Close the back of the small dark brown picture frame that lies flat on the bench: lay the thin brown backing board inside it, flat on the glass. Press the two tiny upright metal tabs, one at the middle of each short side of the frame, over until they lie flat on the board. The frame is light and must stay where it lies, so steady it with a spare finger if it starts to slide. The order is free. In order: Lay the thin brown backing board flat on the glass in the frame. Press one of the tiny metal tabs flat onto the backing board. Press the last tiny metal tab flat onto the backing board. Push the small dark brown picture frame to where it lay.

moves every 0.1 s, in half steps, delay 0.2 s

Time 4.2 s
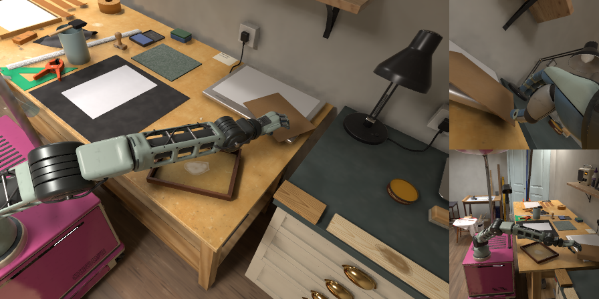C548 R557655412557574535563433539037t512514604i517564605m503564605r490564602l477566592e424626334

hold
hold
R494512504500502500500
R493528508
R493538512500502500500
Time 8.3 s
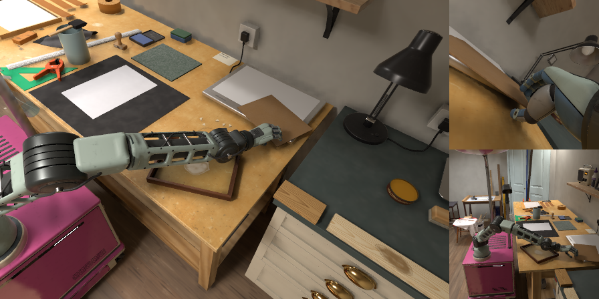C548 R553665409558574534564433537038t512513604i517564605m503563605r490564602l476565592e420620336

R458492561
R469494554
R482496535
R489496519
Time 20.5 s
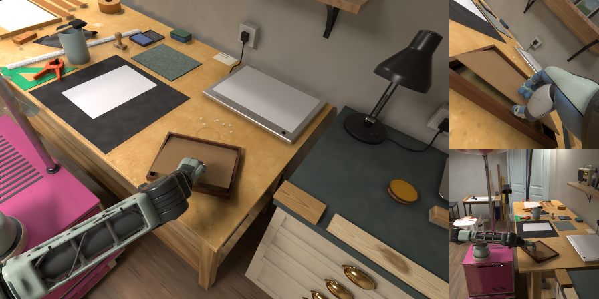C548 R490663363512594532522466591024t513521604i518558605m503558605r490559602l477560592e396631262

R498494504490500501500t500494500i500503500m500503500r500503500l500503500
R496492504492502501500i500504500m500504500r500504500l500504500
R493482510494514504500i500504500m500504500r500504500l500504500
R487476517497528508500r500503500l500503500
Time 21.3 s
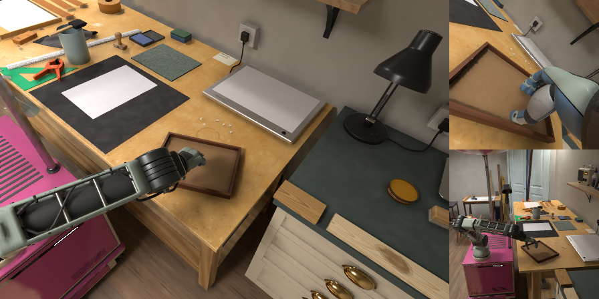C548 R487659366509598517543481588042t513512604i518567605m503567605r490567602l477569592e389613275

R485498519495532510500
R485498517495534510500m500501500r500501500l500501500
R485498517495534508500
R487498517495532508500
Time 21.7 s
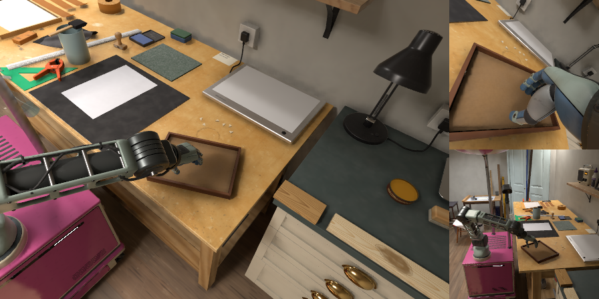C548 R484659369504599512565489575043t513511604i518567605m503567605r490567602l477569592e381600287

R487498515495534510500
R487496517495534510500
R485496517495534510500
R485498517495534510500i500501500r500501500
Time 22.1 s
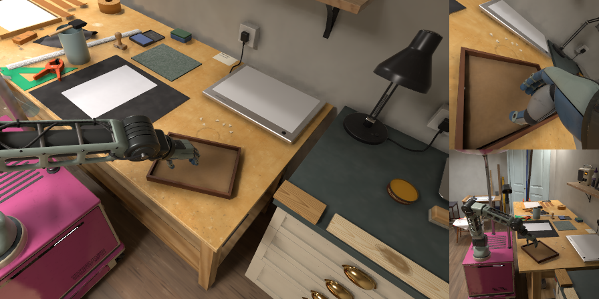C548 R482659372499600508582497557044t513511604i518567605m503568605r490568602l477570592e373589304

R485496517495532508500
R485496515495532508500t500499500m500501500
R487498515495534510500
R487498517495534510500l500501500
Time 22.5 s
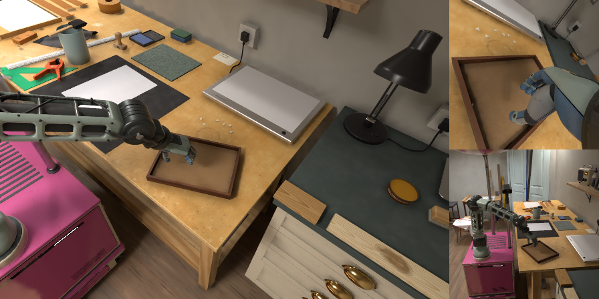C548 R479659376493600505594505534044t513511604i518568605m503568605r490569602l477570592e367584319

R487498517495532510500
R487500515495532508500i500501500
R485500515495532508500
R483502517495532510500
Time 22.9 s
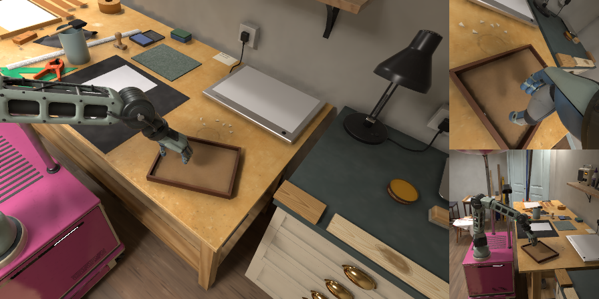C548 R476659379486599504599514510046t512510604i518568605m503569605r490569602l477571592e365582327

R483506519495530510500
R481512521495526508500
R481520521498514504500
R483524517500506502500
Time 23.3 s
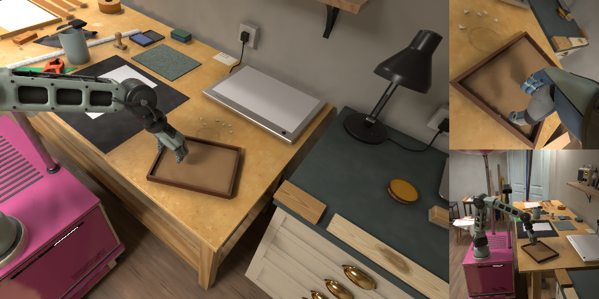C548 R473660383480598504597520486046t512510604i518569605m503569605r490569602l477571592e367583332

R489514511
R494504506
hold
R498498500
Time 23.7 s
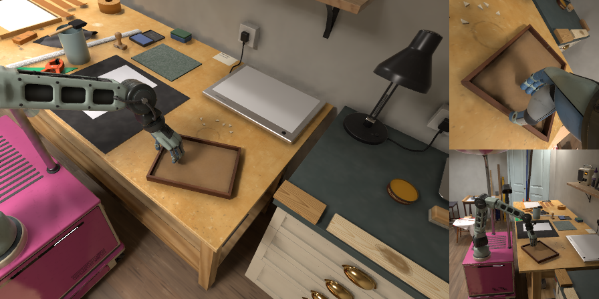C548 R470664386479598505596522481046t512510604i518569605m503569605r490569602l477571592e368583335

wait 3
R498496498
hold
R498498500
hold
hold
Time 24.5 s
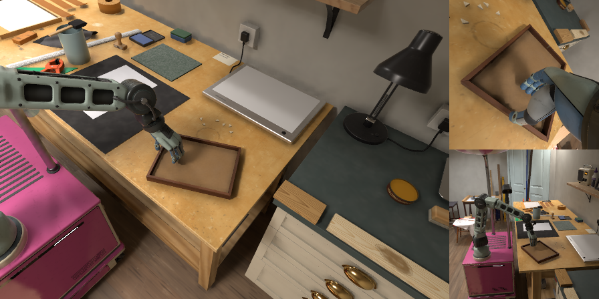C548 R470664385479598504596522481046t512510604i518569605m503569605r490569602l477571592e368583334

R500506500
R500512498t500499500r500501500
R500514498500500502500
R500510500500500504500
R500506500
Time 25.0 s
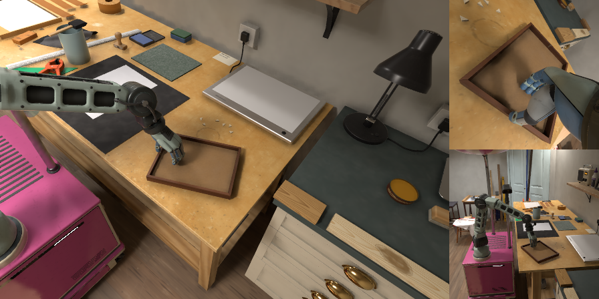C548 R470666385479598505596522481046t512510604i518569605m503569605r490569602l477571592e368583334

R498508500
Ri500502500m500501500
hold
Ri499503501
R496506500m500502501
Rt500501501i500501501m500501501r500497500l500497500
R498508498500500504500t501508500i500497500m500498500r500498500l500498500
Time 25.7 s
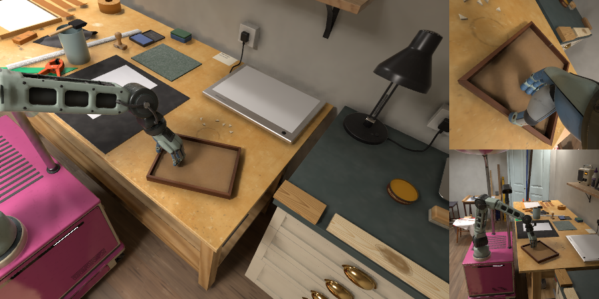C548 R470667385478597505596522481047t512509604i517568605m503569605r490570602l477571592e369584334

R502510496500500506500t501512499i500495499m500497499r500495500l500496500
R504510496501500508500t501509499r500495500l500495500
R504510498501500508500i500497500m500499500r500495500
R504508498500500506500e521508491
R504508498
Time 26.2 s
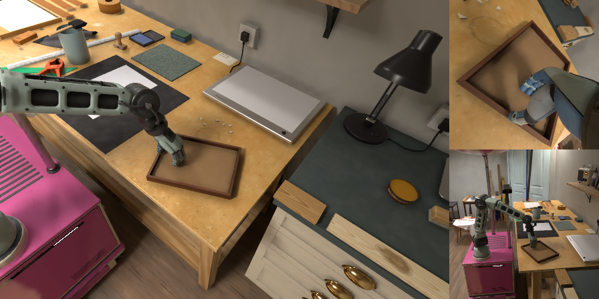C548 R471667385476597505595525482042t513510604i518564605m503566604r490565602l477567592e371584334

R502510498498500496500
R498510500497500488500t500511499i500499500m500499501r500498500l500498500
R496512500495500480500t500513499i500498500
R494516500495500476500t501514499m500497500
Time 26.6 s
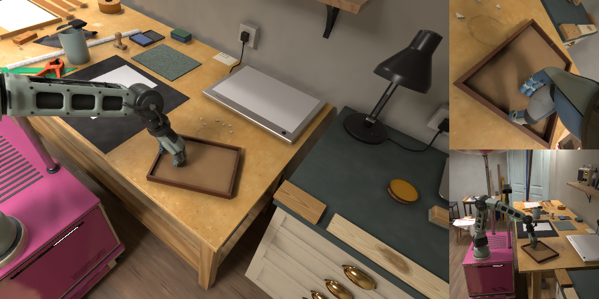C548 R472667384474597505595526482039t513511604i518561605m503564604r490563602l477564592e373585333

R492520499494500474500t501516498i500497499
R492524499494502474500t501518498i500497499m500498499
R494528498495502482500t501519498i500496500m500498500
Rt502519498i500497500m500498500
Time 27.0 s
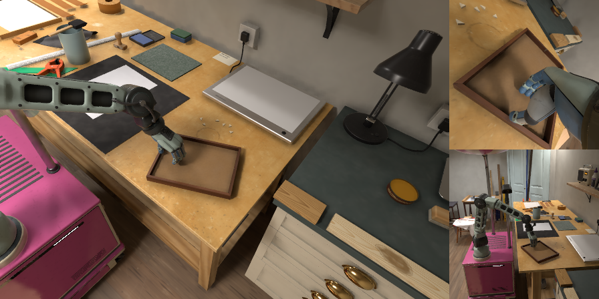C548 R472666385489599503598512482037t512511604i518559605m504563605r490561602l477562592e366582335

Rt502520497i500497500m500498500
Rt503521496i500496499m500497499
Rt503523496i500496499m500497499
R506528494501502510500t503524495i500496499m500497499
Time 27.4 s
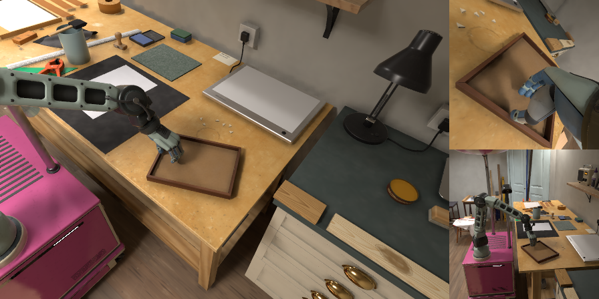C548 R471666385494600502598506481031t511514604i518555604m504561605r490561602l477562592e364582336

R510526493504502526500t503525495i500497499m500497500
R512522493504500530500t501503501i500509502m500503502
R508510498504498528500
R502500500503500518500t500487503
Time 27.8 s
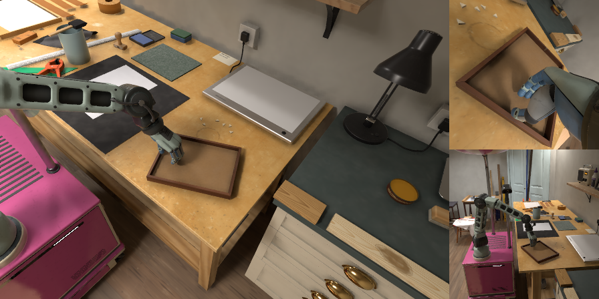C548 R472667385483598504597518481017t512524603i518550603m504557604r490561602l477562592e368583334

R500502500502500508500t500494501i500508502m500506502
Rt500495501i500509502
Ri500510502m500507502
Rt499494501i500511502m499507502
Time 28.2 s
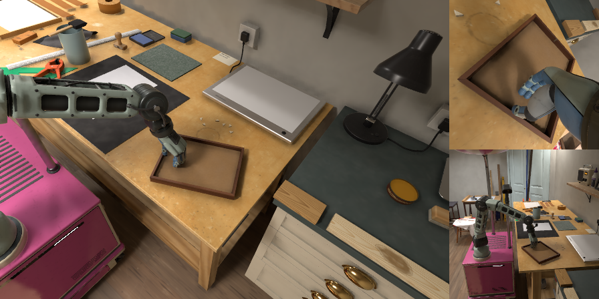C548 R473668384469595506593531482021t513521604i518554604m504557604r490560602l477562592e375586332

Ri500512501m499507502
Rt499496501i500510502m499505503r500498500l500498500
R496506500500500506500
R494508500501498508500t500499501i501504502m500501502r500497500l500497500
R492510501500498504500t501507499i500499500m500499500
R490510501498500496500t501516496i500494499m500496499r500498500l500497500
